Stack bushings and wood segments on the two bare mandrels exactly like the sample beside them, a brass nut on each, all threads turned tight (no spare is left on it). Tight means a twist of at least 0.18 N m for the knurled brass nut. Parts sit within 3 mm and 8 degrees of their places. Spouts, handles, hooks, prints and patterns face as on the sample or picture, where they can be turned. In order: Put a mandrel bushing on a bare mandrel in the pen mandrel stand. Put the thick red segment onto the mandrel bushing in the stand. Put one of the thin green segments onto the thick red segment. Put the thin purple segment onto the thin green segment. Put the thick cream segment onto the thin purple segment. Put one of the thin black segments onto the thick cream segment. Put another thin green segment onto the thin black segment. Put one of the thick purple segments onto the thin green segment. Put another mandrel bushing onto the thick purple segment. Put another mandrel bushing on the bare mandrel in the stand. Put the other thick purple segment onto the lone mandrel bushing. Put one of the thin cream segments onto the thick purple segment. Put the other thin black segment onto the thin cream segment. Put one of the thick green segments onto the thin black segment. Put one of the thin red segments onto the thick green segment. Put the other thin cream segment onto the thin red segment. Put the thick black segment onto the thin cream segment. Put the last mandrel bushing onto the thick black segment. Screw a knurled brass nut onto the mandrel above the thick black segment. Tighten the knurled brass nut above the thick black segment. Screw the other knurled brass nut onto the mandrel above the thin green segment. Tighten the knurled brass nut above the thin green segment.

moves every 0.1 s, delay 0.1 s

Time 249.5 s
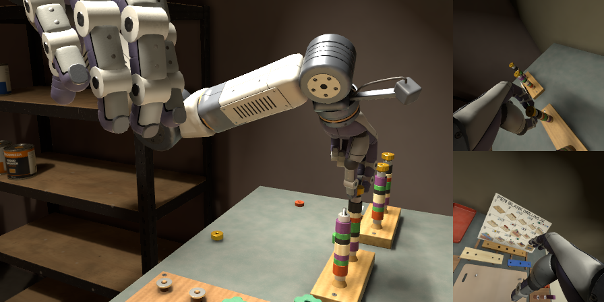C515 R483507313500600500569500428096t515488623i521606624m504606625r487607622l472604602e390484304 L554557415501600500442500418021t515472625i524436626m507435625r490460566l478460559e473533440

L499500500500514500500m500506500
L499500500500526500500t501494499i499505499m500502499
L499500500500539500500t501488498i499508499m500503498r500500498l500500498
L500500500500549500500i499508498r500500497l501500497
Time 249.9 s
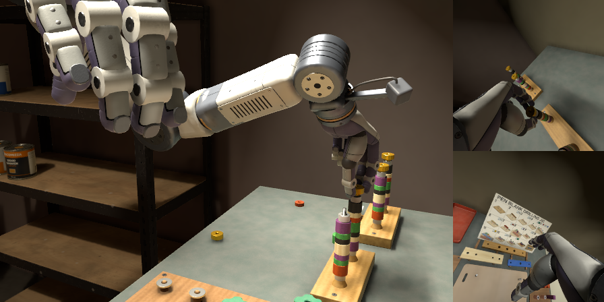C515 R483507314500600500569500428096t515488623i521606624m504606625r487607622l472604602e391484304 L554557415500600500430500429019t515472624i524437626m507438626r490460566l479460559e471534445

L500500500500554500500t500489497m500504498e492498555
L500500500500556500500t500488497i499509497r500500497l501499498
L500500501500556500500t501486496m499505497r500500497l500500498
L500500501499557500500i498510497m499506497l500500498
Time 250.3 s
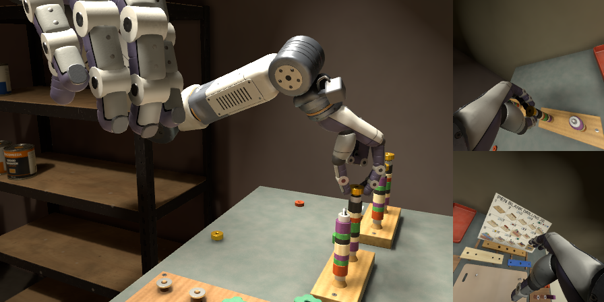C515 R483507314500600500569500428096t515488623i521606624m504606625r487607622l472604602e390484304 L554558415500600500400500490017t515470625i524438626m507437625r490460563l479460556e468534464

L500500501499556500500r500500497l500500498
L500500501499556500500l500499498
L500500501499556500500r500499497l500499498e518476511
L501500501499555501500
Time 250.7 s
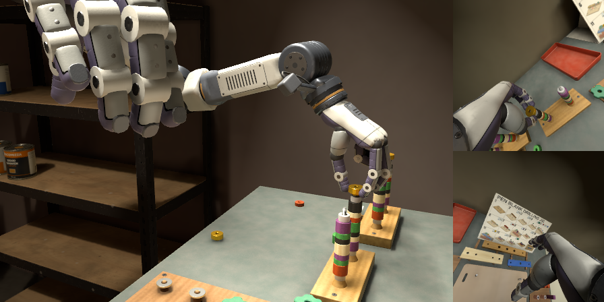C515 R483507313500600500569500428096t515488623i521606624m504606625r487607622l472604602e390484304 L553558415500600501422500563017t515470624i524438626m506437625r490460559l479460554e471525479

L501500501500556501500r500499498l500499498
L501500501500556500500
L501500501499557500500
L501500500499557500500r499499499
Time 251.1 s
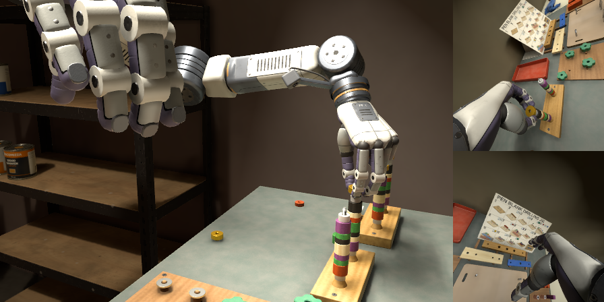C515 R483507313500600500569500428096t515488623i521606624m504606625r487607622l472604602e390484304 L554558415500600501486499599017t515470624i524438626m506437625r490459557l478458551e481517474

L501500500500551501500
L501500500501544500500
L500499500501529500500
hold
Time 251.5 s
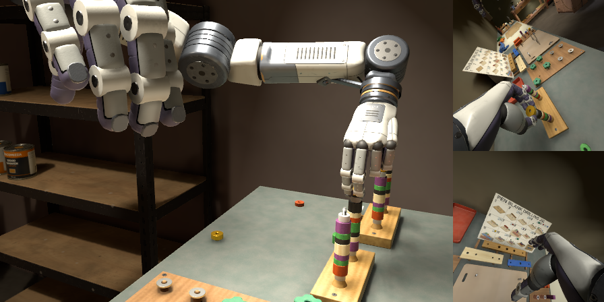C515 R483507313500600500569500428096t515488623i521606624m504606625r487607622l472604602e391484304 L554558415500600500552500586017t516470624i524438626m506438625r490458556l478458551e493505455

hold
Lt499486496m501504499r500499499
hold
Lt500491498i499507498m500503499r500499500
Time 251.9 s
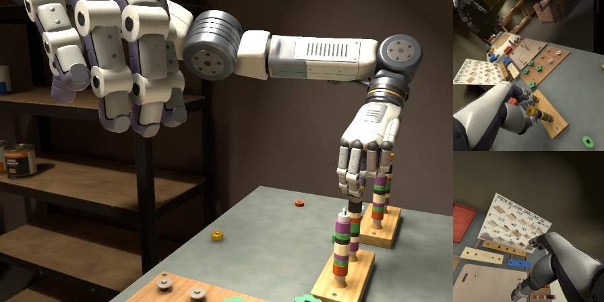C515 R483507314500600500569500428096t515488623i521606624m504606625r487607622l472604602e391484304 L554558415500600500562500579017t515470624i524438626m506438625r490458556l478458551e495502450

L501500500500499501500t501498499i500502499m499501499r500501500
L501500501500496500500t501502500i500498500m499499499
L500500501500489500500t501504500i500496500m500497500
L500501501500479500500t501506500i500492500m500494500r500500501l500500501
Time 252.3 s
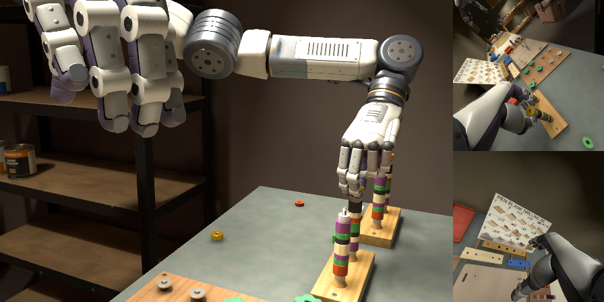C515 R483507313500600500569500428096t515488623i521606624m504606625r487607622l472604602e391484304 L554558415500600500560500580019t515471624i525437626m506437625r490458556l478458551e495502450

L500501500500464500500t500504500i499493499m500494500r500502503l500502504
L500500501500451500500i499496499m500497500r500501506l500501503
L499499501499444500500i499500499r500501504l501502505
L498499500499442500500l501500503e465525546
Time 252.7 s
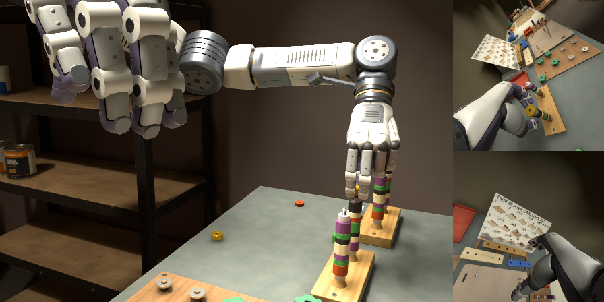C515 R483507313500600500569500428096t515488623i521606624m504606625r487607622l472604602e391484304 L554558415500600501520499598031t515476624i524429625m506430625r490460559l478460554e487512465

L498499499499442499500i500501500r500499504l500500503
L499500498499443499500l500500502e469527516
L500500498499443500500e473530499
L500501499500441500500r500500502l501500501
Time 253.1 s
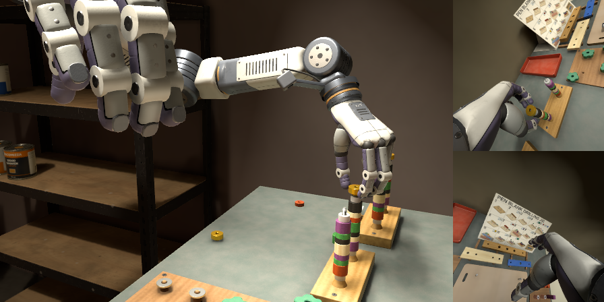C515 R483507314500600500569500428096t515488623i521606624m504606625r487607622l472604602e391484304 L554558416500600501446500584030t515476624i523430625m506431625r490459564l478460557e474521480

L500500499500440500500l501500501
L500500499500441500500r500501501
L500500499500441500500l500501501
L500500498501441500500
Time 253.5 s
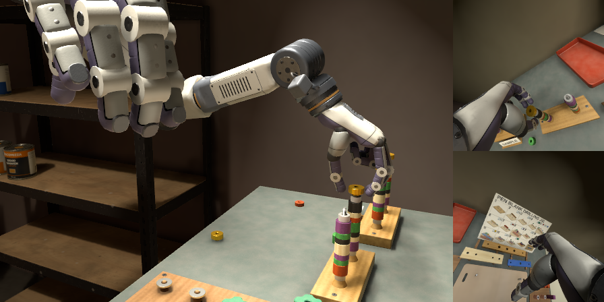C515 R483507314500600500569500428096t515488623i521606624m504606625r487607622l472604602e391484304 L554558416500600499402500520030t515476624i523430625m506431625r490459566l479460559e468531472

L500501498501440501500
L500500498501442501500
L499500498501451501500
L499500498501463501500t500495500i500504500m501504500
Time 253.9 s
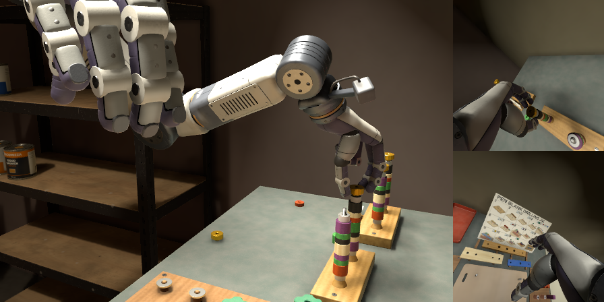C515 R483507313500600500569500428096t515488623i521606624m504606625r487607622l472604602e391484304 L554558416501600499417500444030t515476624i523430625m506431625r490460566l478461559e470535451

L499500498501478501500
L500500499501489501500t500495500i500504500m500504500
L500500500501498501500t500495500i500504500m500504500
L500500500500506500500t500501500i500504500m500504500
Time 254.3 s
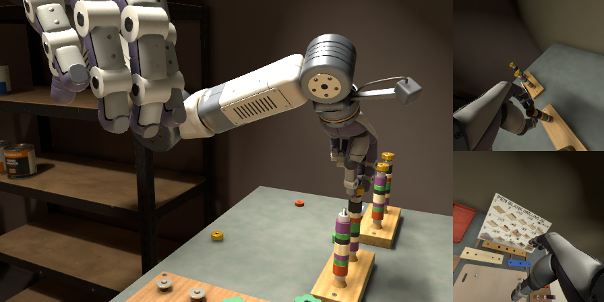C515 R483507313500600500569500428096t515488623i521606624m504606625r487607622l472604602e391484304 L554558415500600500443500418022t515472624i523434625m507435625r490460566l478461559e472533439

L500500500500518500500t500501500i500504500m500505500
L500501500500530500500t500497499i500499500m500501500
L500501500500542500500t500491498i500502499m500502499r500500499l501500499
L499500500500551500500t500487497i499503499m500503498r500500497l501500497
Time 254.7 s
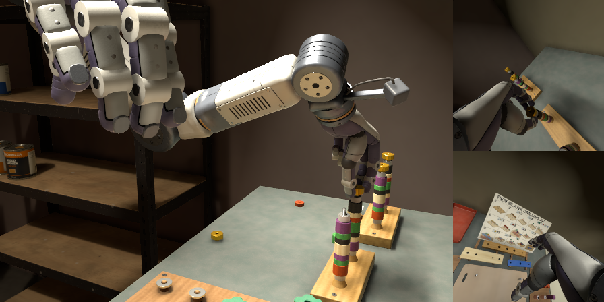C515 R483507313500600500569500428096t515488623i521606624m504606625r487607622l472604602e391484304 L554557415500600500427500432020t515472625i524437625m506438626r490460566l478461559e471535445

L500500500500555500500i499505499m500504498e492496556
L500500501499556500500t500489497i499506499m500506498r500500497
L500500501499556500500t500488496i499507498m500507497r500500497l501499497
L500500501499556500500t500487496
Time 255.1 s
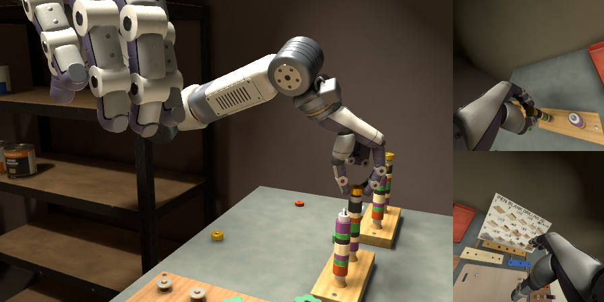C515 R483507313500600500569500428096t515488623i521606624m504606625r487607622l472604602e390484304 L553558415500600501400500496018t516470624i523437625m506437625r490460563l479461557e468534465

L500500500499556500500r500500497
L501499500499556500500r500499497l500500498e515475521
L501499501499556500500l500500498
L501499501500557501500
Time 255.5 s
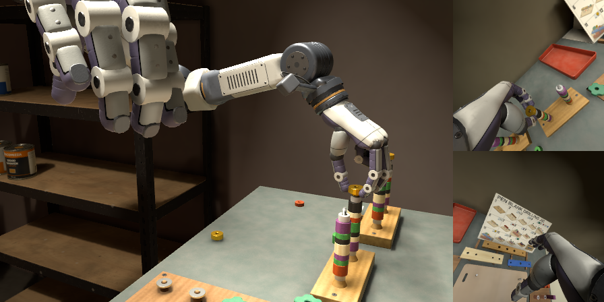C515 R483507314500600500569500428096t515488623i521606624m504606625r487607622l472604602e390484304 L553558415500600501425500566017t515469624i524437625m507437625r490460560l479460554e471525478

L501499501500557500500r500499498l500499498
L501499500499556500500
L501499500499557500500
L501500500500556500500r499499499l500499499
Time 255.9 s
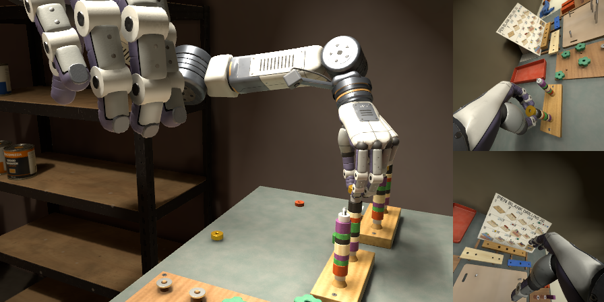C515 R483507313500600500569500428096t515488623i521606624m504606625r487607622l472604602e391484304 L554558415500600501491499600017t515469624i524437625m507437625r490459557l479459552e482516473

L501500500500549500500
L500499500500539501500
L500499500501524501500
hold
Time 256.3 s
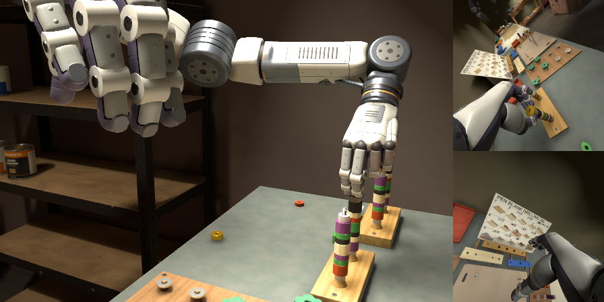C515 R483507313500600500569500428096t515488623i521606624m504606625r487607622l472604602e391484304 L554558415500600499554501584018t516469624i524437625m507437625r490458556l478458551e493504454

hold
hold
hold
L500499500500499500500t500494499i500503499m500503499
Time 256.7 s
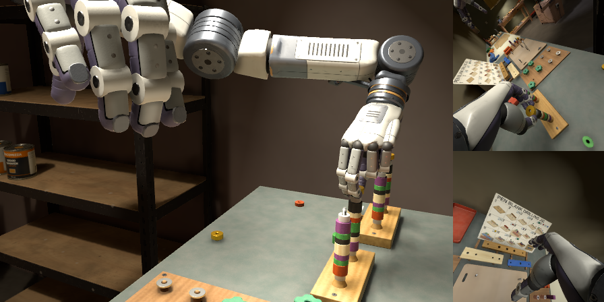C515 R483507314500600500569500428096t515488623i521606624m504606625r487607622l472604602e391484304 L554558415500600500562500579018t516469624i524437625m507437625r490458556l478458551e495501449

L500499500500496500500t501500500i500501500m500501500
L500500501500490500500t500502500i500498500m500498500
L500500501500482500500t500504500i500495500m500496500
L500501501500467500500m500496500
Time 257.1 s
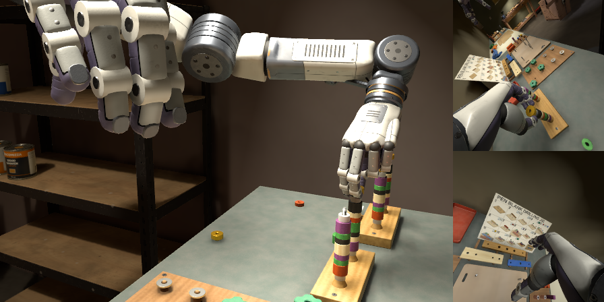C515 R483507313500600500569500428096t515488623i521606624m504606625r487607622l472604602e391484304 L554558415500600500554500584021t516471624i524435625m507435625r490458556l478458551e494503452

L500501501500453500500m500497500
L499500501500445500500t500502500r500501504l500501501
L499498500499442500500m500499500l500502505e464527547
L498499499499442499500t499501500r501502504l500501504
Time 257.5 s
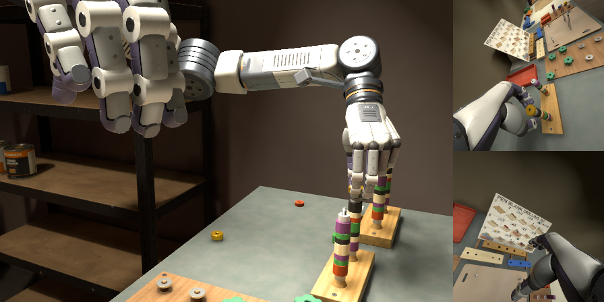C515 R483507314500600500569500428096t515488623i521606624m504606625r487607622l472604602e391484304 L554558416499600501495499600028t516474624i524432625m507432625r490459558l478459551e484514469

L499500498499443499500r500501505l501501506e468527519
L499500498499443500500r500501505e472530501
L500500499499442500500l501501504
L500500500500442500500r500500502l500500502e484527478
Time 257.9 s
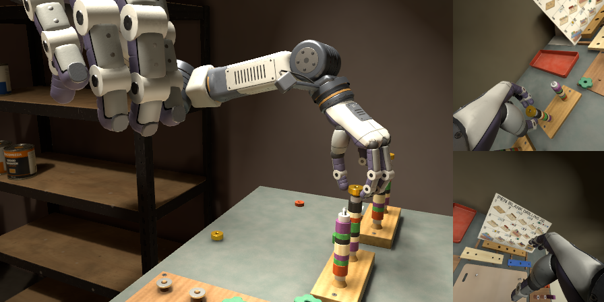C515 R483507313500600500569500428096t515488623i521606624m504606625r487607622l472604602e391484304 L553558415500600500426500567029t515475624i524431625m507431625r490460564l479461558e472524478

L500501499500441500500r500500501
L500500499500440500500
L500500498501440500500
L500501498501440501500
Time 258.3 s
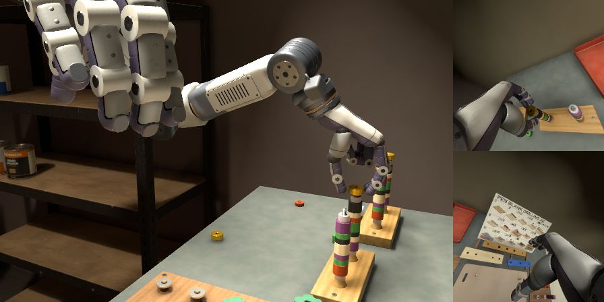C515 R483507314500600500569500428096t515488623i521606624m504606625r487607622l472604602e391484304 L554557416500600499400500494029t515475624i524431625m507431625r490460566l478461559e467534467

L500501498501442501500
L500500498501449501500
L499500497501460501500t500496500i500503500m500504500
L499500498501474501500t500495500i500505500m500505500
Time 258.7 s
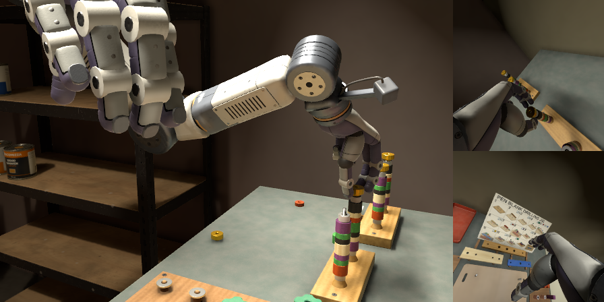C515 R483507313500600500569500428096t515488623i521606624m504606625r487607622l472604602e391484304 L554558415501600499430500429029t515475624i524432625m507431625r490460566l478461559e470536446

L499500499501487501500t500495500
L500500500501497501500t500495500i500505500m500505500
L500500500500504501500t500501500i500505500m499500500
L500500500500515500500t500499500i499501500m499501500e497503517
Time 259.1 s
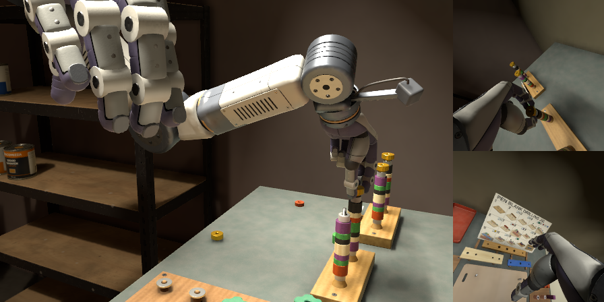C515 R483507313500600500569500428096t515488623i521606624m504606625r487607622l472604602e391484304 L554558415500600500442500418020t515471625i524436626m507436626r490460566l478461559e472534438

L500500500500527500500t501493498i499502499m500503498r500500499l501500499
L499500500500540500500t501488497i499503498m500505498r500500497l501500497
L499500501500550500500t500491497m500504498
L500500501500555500500t499491498i499504499m500504499r500500497
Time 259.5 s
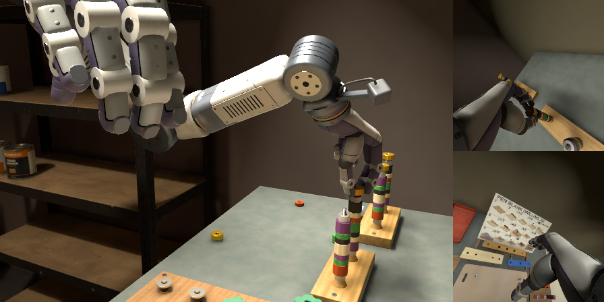C515 R483507313500600500569500428096t515488623i521606624m504606625r487607622l472604602e390484304 L554558415500600500415500448018t516470624i524437625m506436625r490460564l479461557e470535448

L500500501500556500500t498490497i499505499m500505498r500500497l501500498e495492555
L500499501499557500500t498488497i499506499l501499498
L500500501499557500500t498487496i499506498m500506498r500500497l500500498
L500500501499557500500r500499497l500500498
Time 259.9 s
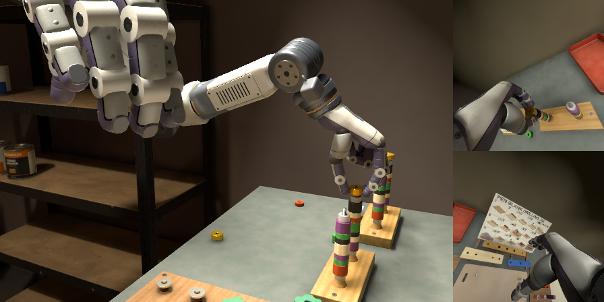C515 R483507313500600500569500428096t515488623i521606624m504606625r487607622l472604602e391484304 L553558415499600501402499521018t516470624i524437625m506436625r490460561l479460555e468533468

L501499501499557500500l500500498
L501499501499556500500r500499498l500499498e518476510
L502499501499556500500
L502499501499557500500
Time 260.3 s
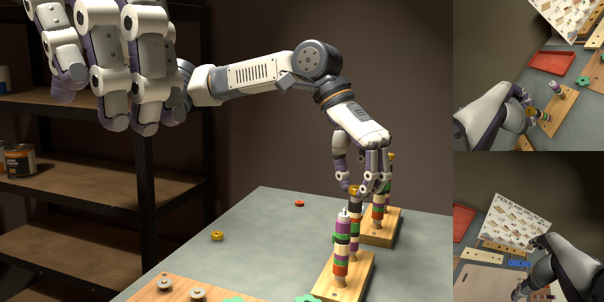C515 R483507314500600500569500428096t515488623i521606624m504606625r487607622l472604602e391484304 L553558415500600501443499582018t516469624i524437625m506436625r490459558l479460552e473524478

L502499501499557500500r500499499l500499499
L502500500499557500500
L502500500499556501500
L501499500500551501500t498489497r499499499
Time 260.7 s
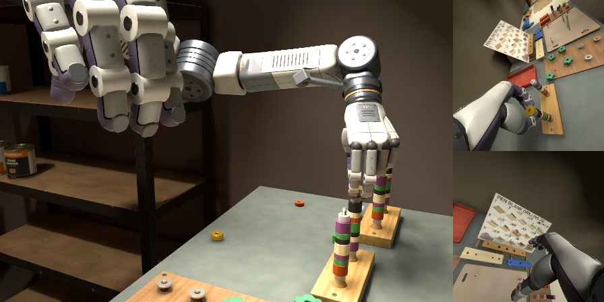C515 R483507314500600500569500428096t515488623i521606624m504606625r487607622l472604602e391484304 L554558415501600500516500599017t516469624i524436625m506437625r490458557l478459552e484515469

L500499500500543501500
L500499500500527500500
L500499500500513500500
L500499500
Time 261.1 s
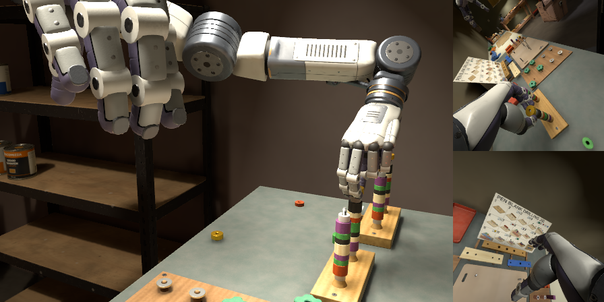C515 R483507313500600500569500428096t515488623i521606624m504606625r487607622l472604602e391484304 L554558415500600500561500580018t515469624i524436625m506437625r490458556l478458551e494502451

hold
hold
L500499500500498500500t499493498i500504499m500504498
L500500500500496500500t500499500i500501500m500501500
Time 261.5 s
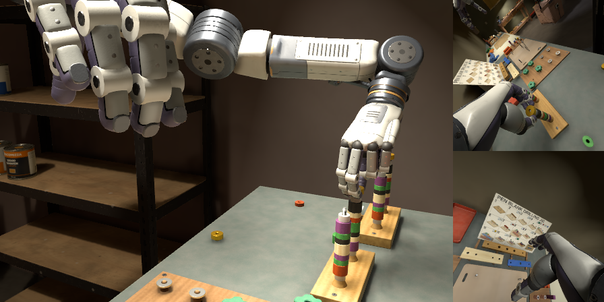C515 R483507313500600500569500428096t515488623i521606624m504606625r487607622l472604602e391484304 L554558415500600500562500579018t515469624i524436625m506437625r490458556l478458551e495501449

L500500500500490500500t500502500i500498500m500498500
L500500500500482500500t500504500i500496500m500496500
L500501501501467500500i500496500m500496500
L500500501500453500500t500503500
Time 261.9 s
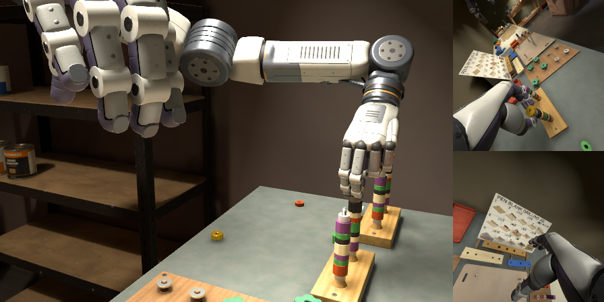C515 R483507313500600500569500428096t515488623i521606624m504606625r487607622l472604602e390484304 L554558415500600500547500588024t515472624i524434625m506434625r490458556l478458551e493505455

L499500501499444500500m500498500r500501502l500501501
L498499501499442500500r500501504l501503503
L498499500499442500500t500501500l501502505e467523536
L499499499499443500500r500501506l501501503
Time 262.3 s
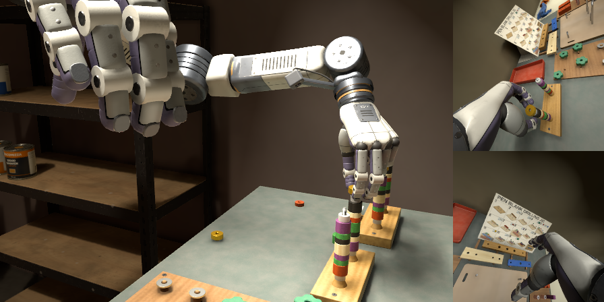C515 R483507314500600500569500428096t515488623i521606624m504606625r487607622l472604602e391484304 L554558416500600501475499597028t515474624i524432625m506431625r490459559l478460553e481517474

L500500498499444500500i500499500l500500502
L500501498500444500500r500501505l500500502e481521498
L500500498500443500500r500500502
L500500499500442500500r500500502l501500502
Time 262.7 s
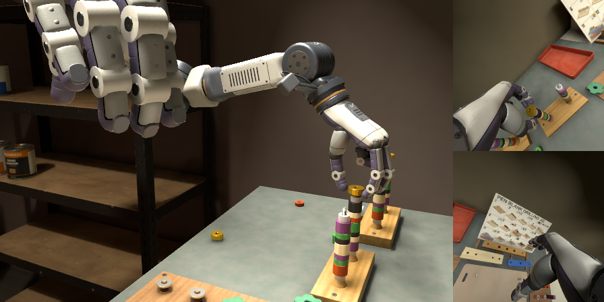C515 R483507313500600500569500428096t515488623i521606624m504606625r487607622l472604602e391484304 L553558415499600500415500553029t515475624i524431625m506431625r490460565l478461557e471524480

L500500499500440500500l501500502
L500501499501440500500
L500501498501440500500
L500500498501441501500l500500501
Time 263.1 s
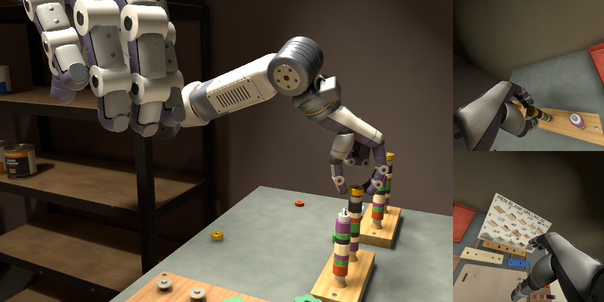C515 R483507314500600500569500428096t515488623i521606624m504606625r487607622l472604602e391484304 L554558415500600499403500476029t515475624i524431625m506431625r490460566l479461559e469533465

L500500498501448501500
L500500498501459501500t500498500i500502500m500503500
L499501499501473501500t500496500i500505500m500505500
L499500499501485501500t500496500m500505500
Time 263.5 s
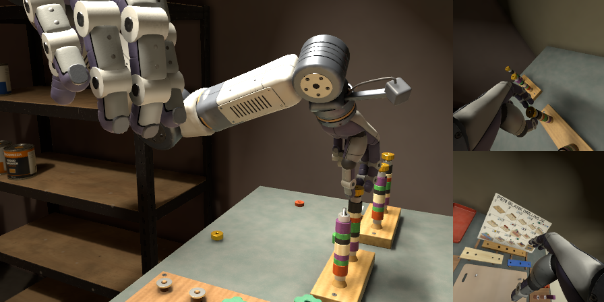C515 R483507313500600500569500428096t515488623i521606624m504606625r487607622l472604602e391484304 L554558415501600499437500422027t515474624i524432625m506432625r490460566l479461560e472533445

L499500500501496501500t500496500i500505500m500505500
L500500500500504500500t500501500i500505500m500505500
L500501500500515500500i500505500m500501500
L500500500500526500500t501496499i499501499m500502499
